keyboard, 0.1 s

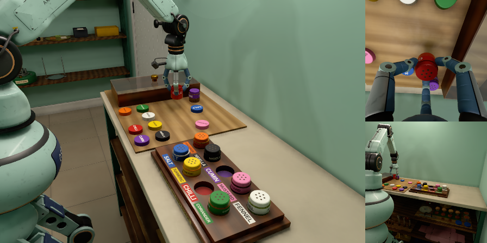R -23 408 1031, 1 100 1, 2 -1 100, 41, tips 0 -27 146, 25 14 146, -26 14 146. Base. Camera 494, 0 47 88, 100 0 0

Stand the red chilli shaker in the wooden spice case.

> d4 r8 s22 x15
